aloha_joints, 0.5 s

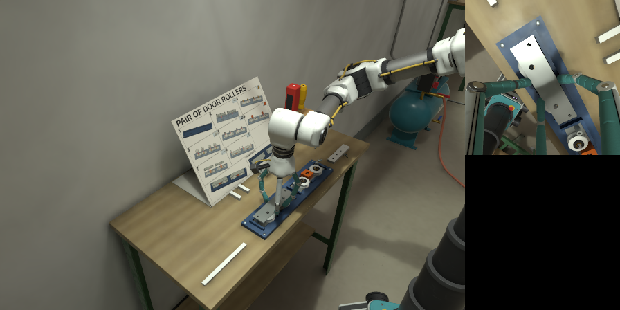R joints 57 27 -78 103 59 -94 161, 525 -45 39, 1 -2 -100, 3 -100 2, 43, tips 0 -27 198, 30 17 200, -21 8 198. Torso joints 481. Base. Camera 490 732 801, 18 -78 -60, -98 -21 -1
[0.989, 0.470, -1.359, 1.806, 1.037, -1.634, 2.803, 0.25, 0.000, -0.027, 0.198, 0.030, 0.017, 0.200, -0.021, 0.008, 0.198, 0.481, 0.000, 0.000, 0.000]

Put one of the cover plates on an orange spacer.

[0.989, 0.468, -1.359, 1.803, 1.037, -1.634, 2.802, 0.28, 0.000, -0.030, 0.198, 0.033, 0.018, 0.200, -0.023, 0.010, 0.198, 0.481, 0.000, 0.000, 0.000]
